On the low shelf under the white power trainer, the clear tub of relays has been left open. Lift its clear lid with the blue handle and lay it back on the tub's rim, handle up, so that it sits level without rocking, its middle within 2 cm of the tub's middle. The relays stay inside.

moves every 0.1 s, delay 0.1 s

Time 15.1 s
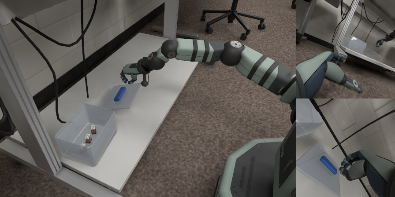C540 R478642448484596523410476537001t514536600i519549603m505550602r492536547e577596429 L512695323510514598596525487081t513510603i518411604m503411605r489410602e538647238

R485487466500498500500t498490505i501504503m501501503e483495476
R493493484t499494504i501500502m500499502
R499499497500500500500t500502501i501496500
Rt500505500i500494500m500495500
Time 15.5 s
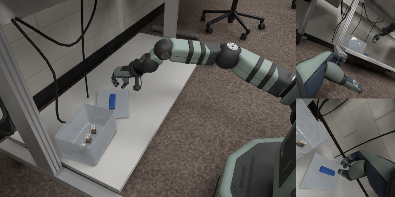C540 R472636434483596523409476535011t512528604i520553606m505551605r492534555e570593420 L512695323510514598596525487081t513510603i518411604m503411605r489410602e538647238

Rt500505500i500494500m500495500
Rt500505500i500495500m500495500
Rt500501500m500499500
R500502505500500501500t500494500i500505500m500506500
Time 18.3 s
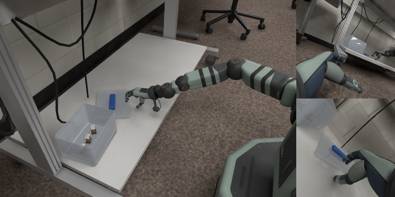C540 R484675451455588516417453529048t513508605i520568606m505569605r492534555e593620443 L512695323510514598596525487081t513510603i518411604m503411605r489410602e538647238

R528499493t500502500e525500511
R523499494
R518500496
R510496498499499499500
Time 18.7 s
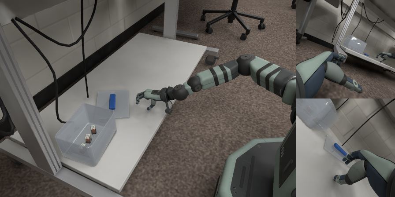C540 R496675448456588516417453529046t513510605i520568606m505569605r492534555e605619448 L512695323510515598596525487081t513510603i518411604m503411605r489410602e538647238

R503490500498497498500
R499487501496493497500
R498488502493490495500
R497489503491489494500
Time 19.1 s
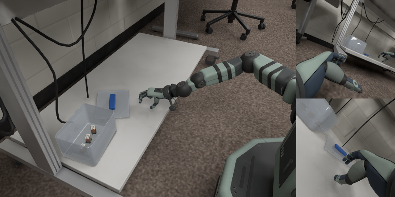C540 R499672448457590510414456526046t513510605i520568606m505569605r492534555e607616449 L512695323510515598596525487081t513510603i518411604m503411605r489410602e538647238

R497490504491488494500
R496491504491487494500
R494492504491487494500
R493493505491488493500
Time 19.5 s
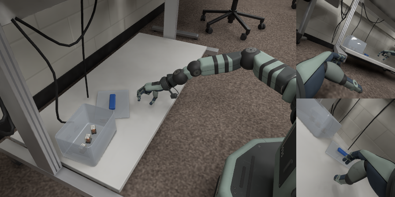C540 R498668449466593491407467515046t513510605i520568606m505569605r492534555e605612449 L512695323510515598596525487081t513510603i518411604m503411605r489410602e538647238

R493494505491488493500
R493494505492488494500
R492496506492489495500
R491499506493491495500
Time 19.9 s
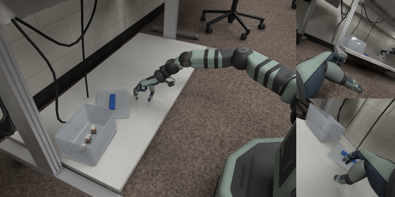C540 R495666450478594473403478500046t513510605i520568606m505569605r492534555e594610444 L512695323510515598596525487081t513510603i518411604m503411605r489410602e538647238

R493500505494493496500
R496496503497496498500
R499496501
hold
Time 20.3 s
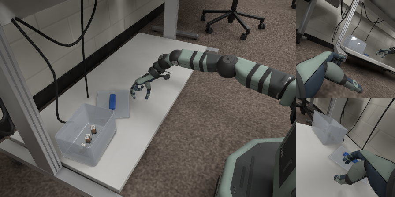C540 R492665452487592463402483491046t513510605i520568606m505569605r492534555e579612433 L512695323510515598596525487081t513510603i518411604m503411605r489410602e538647238

hold
R495498500502502502500
R489497501504505503500
R485496501506508504500
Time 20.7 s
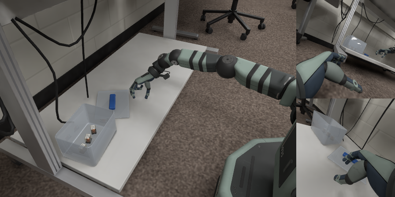C540 R491665452486592464402482492046t513510605i520568606m505569605r492534555e579612433 L512695323510515598596525487081t513510603i518411604m503411605r489410602e538647238

R483496500507510506500
R482497500508511507500
R483498501508512507500e506507506
R484498501508512507500
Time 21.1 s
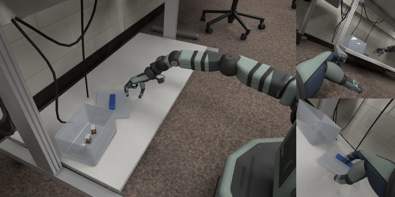C540 R483664453475594476403475504046t513510605i520568606m505569605r492534555e582611435 L512695323510515598596525487081t513510603i518411604m503411605r489410602e538647238

R484499501509513506500
R483500500509513506500
R483502501508512507500
R483504501508512507500
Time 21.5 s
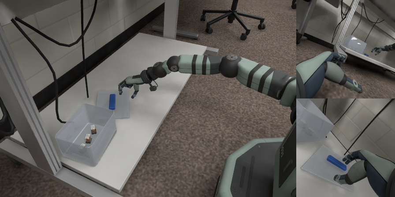C540 R475663454463593495408465518046t513510605i520568606m505569605r492534555e583614436 L512695323510514598596525487081t513510603i518411604m503411605r489410602e538647238

R483506501508512507500
R483510502508511506500
R484515503507509505500
R488518502504505503500
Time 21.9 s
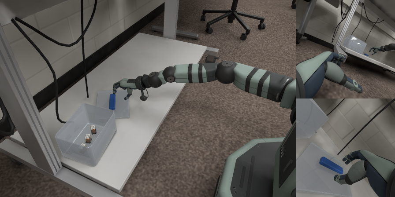C540 R467667455455588513417453529046t513510605i520568606m505569605r492534555e578619431 L512695323510515598596525487081t513510603i518411604m503411605r489410602e538647238

R492518501
R496513500
R499509500
R501506500
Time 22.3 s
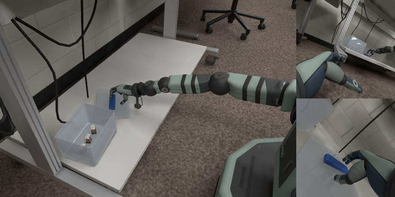C540 R463674456453587518419450531045t513511605i520568606m505569605r492534555e571625422 L512695323510514598596525487081t513510603i518411604m503411605r489410602e538647238

Rt499497500
hold
Rt500495500
R502504500t500494501
R504505499t500493501
R506506499
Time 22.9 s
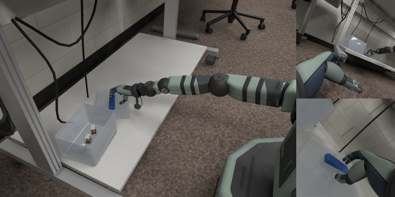C540 R463674456453587518419450531042t513514604i520568606m505569605r492534555e571626421 L512695323510514598596525487081t513510603i518411604m503411605r489410602e538647238

R509506498500500500500t499490500
R512506497t499488500
R513505497t499486500
R513505497t499485500
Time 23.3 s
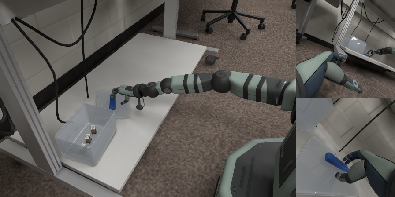C540 R466674455453586518420449532039t513517604i520568606m505569605r492534555e575625427 L512695323510514598596525487081t513510603i518411604m503411605r489410602e538647238

R512506497t499484500
R510506498t499484500
R507506499t499483500
Rt499482500
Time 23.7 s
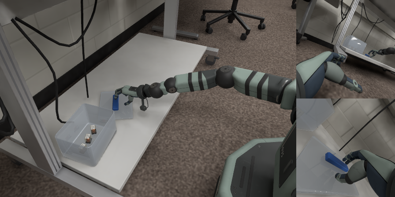C540 R469674454452586518420449532041t513515604i520568606m505569605r492534555e580624432 L512695323510514598596525487081t513510603i518411604m503411605r489410602e538647238

hold
Rt498482499
R504508499t498482499
R507509498
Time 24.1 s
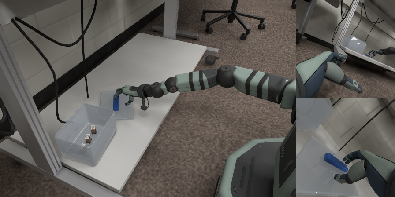C540 R470674455452586518420449532044t513512605i520568606m505569605r492534555e580623433 L512695323510514598596525487081t513510603i518411604m503411605r489410602e538647238

R511509498t499483499
R516510497e515505511
R521510495t499482498
R526510494
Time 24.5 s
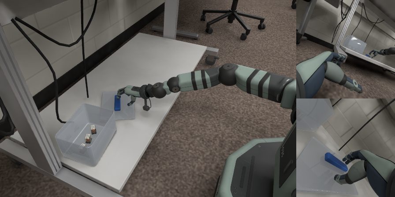C540 R473673454452586518420449532045t513511605i520568606m505569605r492534555e584623436 L512695323510514598596525487081t513510603i518411604m503411605r489410602e538647238

R528510493
R529510493
R530510493t499484499
R530510493t499485499
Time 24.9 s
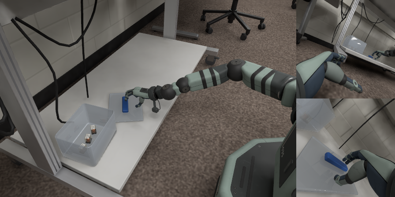C540 R483673451452586518420449532046t513510604i520568606m505569605r492534555e594622443 L512695323510514598596525487081t513510603i518411604m503411605r489410602e538647238

R529510493t499486499
R527510494t499487498e522502509
R525509494e519504507
R521509495t499486499
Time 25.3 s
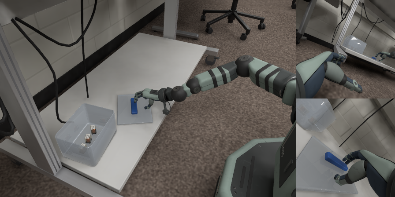C540 R494674448452586518420449532044t513512603i520568606m505569605r492534555e603621447 L512695323510514598596525487081t513510603i518411604m503411605r489410602e538647238

R515506497t499487499
R509499499500499498500
R504491500499497497500
R499486501497493496500t498490499
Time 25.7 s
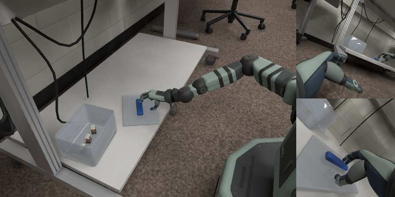C540 R500674447453587518419450532047t513509602i520568606m505569605r492534555e608620449 L512695323510514598596525487081t513510603i518411604m503411605r489410602e538647238

R496485503494490494500t499501501
R496487504493488492500t500508503
R495489504493487492500t501509503
R494490505492487492500t501507502
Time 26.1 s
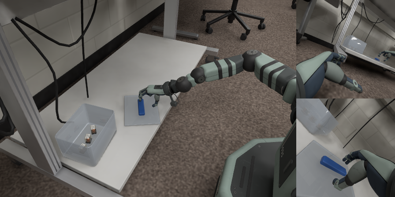C540 R499669448460591505411460523053t512503603i520568606m505569605r492534555e608615450 L512695323510515598596525487081t513510603i518411604m503411605r489410602e538647238

R493492505492487491500
R492493505492487491500
R491494505492487492500
R491496505493488492500
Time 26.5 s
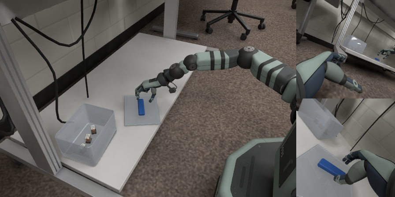C540 R496666449473595487404474508046t513510605i520568606m505569605r492534555e601610447 L512695323510515598596525487081t513510603i518411604m503411605r489410602e538647238

R491498505494489493500
R491499506494491494500
R493498505496493496500
R496496502498496498500
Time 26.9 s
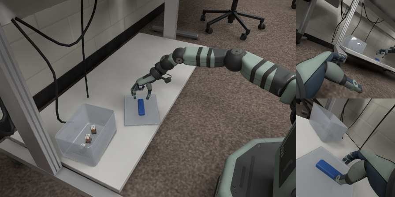C540 R493665451487595473401485494046t513510605i520568606m505569605r492534555e585609438 L512695323510515598596525487081t513510603i518411604m503411605r489410602e538647238

hold
hold
hold
R504508497499500500500
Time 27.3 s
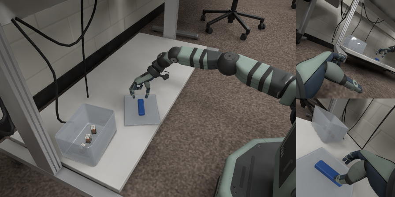C540 R492664452490595471401486490046t513510605i520568606m505569605r492534555e579609433 L512695323510515598596525487081t513510603i518411604m503411605r489410602e538647238

R506516494498500500500
R505520493498500500500
R503519492498500500500i500498500m500498500
R501515494t500504500i500495500m500495500
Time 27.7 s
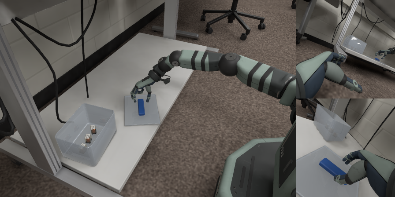C540 R493670449490595469401486491046t513510605i520568606m505569605r492534555e582612436 L512695323510515598596525487081t513510603i518411604m503411605r489410602e538647238

R500510497
R500506498t500504500i500495500m500495500
R501503499t500504500i500494500m500495500
R500501500t500504500i500494500m500495500
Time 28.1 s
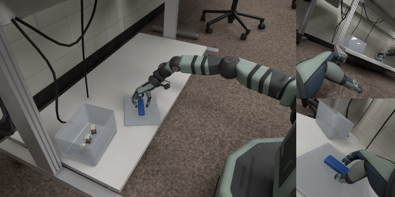C540 R493675448490594468401486491038t513513605i520564606m505564605r492534555e582615436 L512695323510515598596525487081t513510603i518411604m503411605r489410602e538647238

R500501500t500505500i500494500m500495500
Rt500505500i500494500m500495500
R501500500t500505500m500495500
R501501500t500500499i500499500m500495500
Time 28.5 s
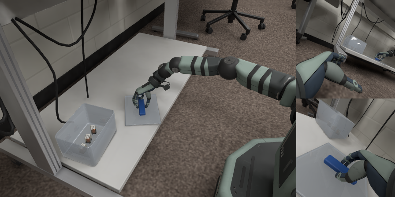C540 R493676448490594468401486491028t513517605i520558606m505558605r492534555e582615435 L512695323510514598596525487081t513510603i518411604m503411605r489410602e538647238

Rt500506499i499495499m500498499
R501502500t500513497i499492498m500496498r500500498
Rt501521495i498489497m500493497
Rm500492497r500500497
Rt501520495i498488497m499491497
Rr500500498
Rr500500498
R501500500r500500498e498503498
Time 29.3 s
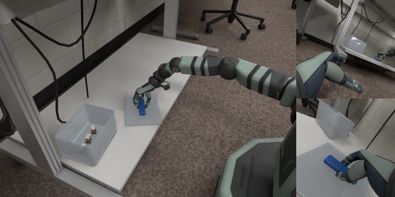C540 R493676448490594468401486491025t513519604i520556606m505556605r492534552e582616435 L512695323510514598596525487081t513510603i518411604m503411605r489410602e538647238

R501492501
R501480501m500492497r500500498
R501466501500501501500
R501459500500503500500
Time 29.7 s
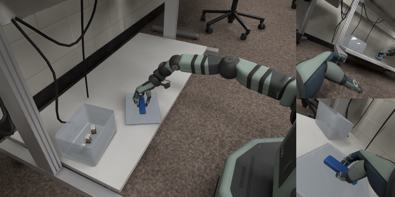C540 R493673448490594468401486491025t513518605i520556606m505556605r492534550e582614436 L512695323510515598596525487081t513510603i518411604m503411605r489410602e538647238

R500453498500504500500r500501498
R497449494500505500500
R493450489500507500500
R488453482500507500500
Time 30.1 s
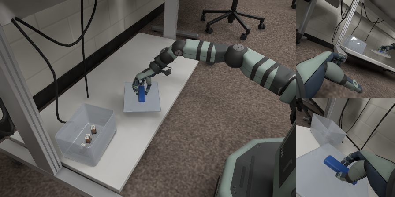C540 R493653447488594469401486497025t513518605i520556606m505556605r492535548e587602439 L512695323510514598596525487081t513510603i518411604m503411605r489410602e538647238

R483460475500508500500r500501499e491485490
R478467468500508500500e487487486
R474479463500508500500e483489482
R472486459501508500500e479494478
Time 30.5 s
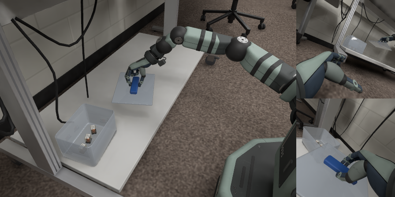C540 R485635437484594470401486509025t513518605i520556606m505556605r492535547e584594435 L512695323510515598596525487081t513510603i518411604m503411605r489410602e538647238

R471495458501508500500
R470500459500508501500
R470505458500508501500
R471508459500508500500
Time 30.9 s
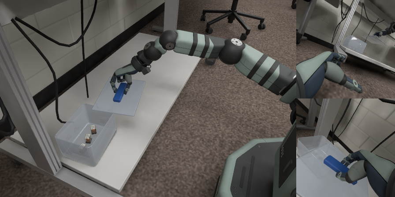C540 R472632418481594472403486521025t513518605i520556606m505556605r492536547e574592424 L512695323510514598596525487081t513510603i518411604m503411605r489410602e538647238

R472510460500506500500
R474510463500505501500
R479508470
R484507478500502500500
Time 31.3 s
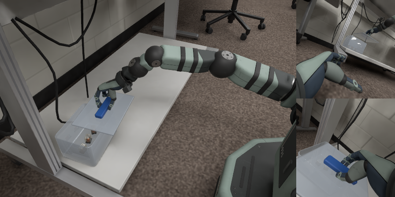C540 R459637401478594474406486530025t513518605i520556606m505556605r492536547e562595405 L512695323510514598596525487081t513510603i518411604m503411605r489410602e538647238

R488503484500501501500
R491499486e496509480
R496501494e499504495
R499501497e500502499
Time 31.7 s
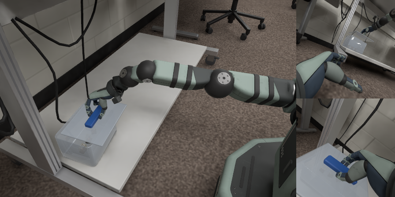C540 R453639393477594475406486531025t513518605i520556606m505556605r492536547e557600388 L512695323510514598596525487081t513510603i518411604m503411605r489410602e538647238

R500499500500500500500e500501500
hold
hold
hold
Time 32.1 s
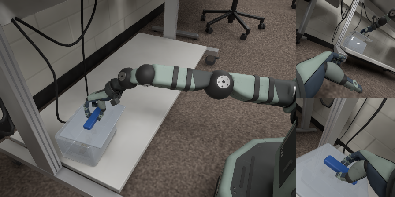C540 R452639392477594475406486531025t513518605i520556606m505556605r492536547e557600387 L512695323510514598596525487081t513510603i518411604m503411605r489410602e538647238

R502499501
R501501501
R499506502499501500500
R498512502498501499500
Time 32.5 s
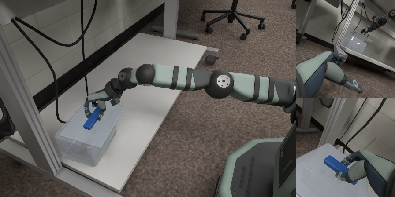C540 R452640392477594475406486531025t513518605i520556606m505556605r492536547e557600387 L512695323510514598596525487081t513510603i518411604m503411605r489410602e538647238

R498514502
R499512501499500500500e500507505
R501510501e501502506
R501506501e501501504
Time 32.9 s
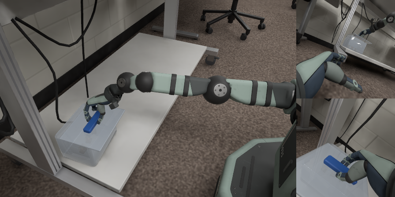C540 R451645392478594473406488532025t513518605i520556606m505556605r492536547e556605388 L512695323510514598596525487081t513510603i518411604m503411605r489410602e538647238

Re500501502
hold
hold
R502502500500500499500t500514497i500492498m500494498
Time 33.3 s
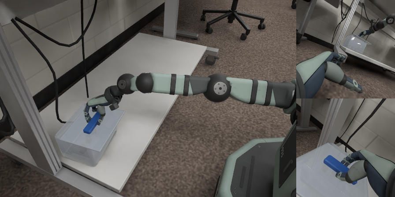C540 R451646393478594473406487532025t513518605i520556606m505556605r492536547e556605389 L512695323510514598596525487081t513510603i518411604m503411605r489410602e538647238

R502501500t500504499i500498499m500498499
R501500500t500499500i500501500m500501500
hold
R501499501502500503500t500499500i499501500m500501500
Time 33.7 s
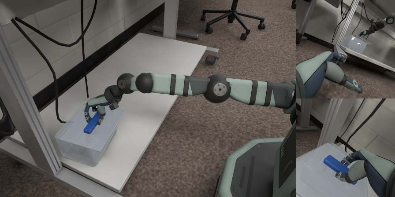C540 R451646393479594473406488532027t513517605i520557606m505556605r492536547e556605388 L512695323510514598596525487081t513510603i518411604m503411605r489410602e538647238

R502496500505500506500m500501500
R503494497508499508500t499497500i500503500m500503500
R503493497510498510500t499493500i500509500m500507500r500499503
R503494497511497511500t500491500i500512499m500510500r500498505e506487519
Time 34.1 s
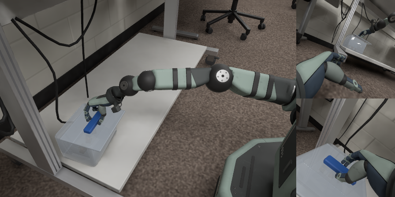C540 R451645393472594479407479531030t513515605i519559606m505558605r492536547e559597395 L512695323510514598596525487081t513510603i518411604m503411605r489410602e538647238

R503496498510498510500t500495500i500509499r500498505
R503497498510498510500t500499500i500504499m500505500r500499505
R502496497510498510500r500500504
R502496498508499509500i500499500
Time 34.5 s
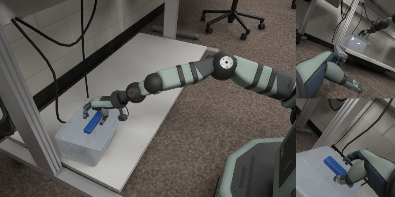C540 R452643392458590493411460523047t513509605i520569605m505568605r492533552e562592402 L512695323510514598596525487081t513510603i518411604m503411605r489410602e538647238

R501498499507499508500t500501500
R497498501r500500501
R492499502
R488499503
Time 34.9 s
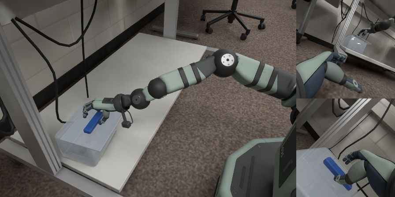C540 R451642392448585501416449517046t513510605i519568605m505568605r492534555e562591403 L512695323510514598596525487081t513510603i518411604m503411605r489410602e538647238

R486499504
R486499505
R489499504
R492499503
